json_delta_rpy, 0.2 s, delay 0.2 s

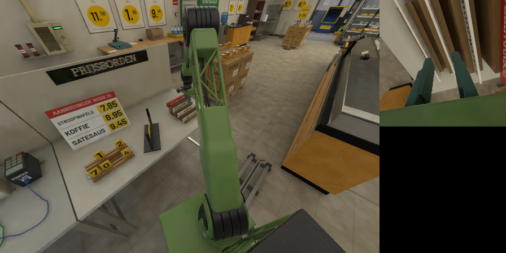R 869 -239 139, 0 0 -100, 97 25 0, 32. Base. Camera 13 159 760, 64 -31 -70, -44 -90 0

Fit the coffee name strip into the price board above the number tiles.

{"arm": {"position": {"x": 0.2, "y": -0.2, "z": -1.3}, "rotation": {"roll": 0.0, "pitch": 0.0, "yaw": 0.4}}}
